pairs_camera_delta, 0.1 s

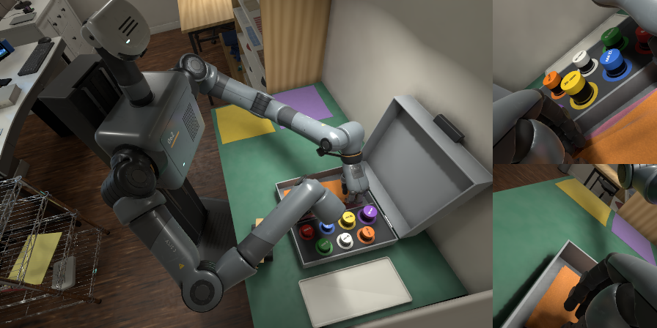R 190 148 842, 13 59 80, -22 -77 60, 13, tips 17 32 124, 25 61 124, 6 62 125, -13 40 67. L 348 108 847, 14 58 80, -24 -77 59, 13, tips 17 -32 123, 25 -61 124, 6 -62 124, -13 -40 67. Base. Camera 1599, -13 -58 -80

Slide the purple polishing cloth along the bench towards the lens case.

R: position x=+0 y=+0 z=+0 grip=+5 thumb thumb_x=+0 thumb_y=-2 thumb_z=+0 index index_x=+0 index_y=+2 index_z=+0 middle middle_x=+0 middle_y=+3 middle_z=+0 ring ring_x=+0 ring_y=+0 ring_z=+0 | L: position x=+0 y=+0 z=+0 grip=+5 thumb thumb_x=+0 thumb_y=+2 thumb_z=+0 index index_x=+0 index_y=-3 index_z=+0 middle middle_x=+0 middle_y=-3 middle_z=+0 ring ring_x=+0 ring_y=+0 ring_z=+0
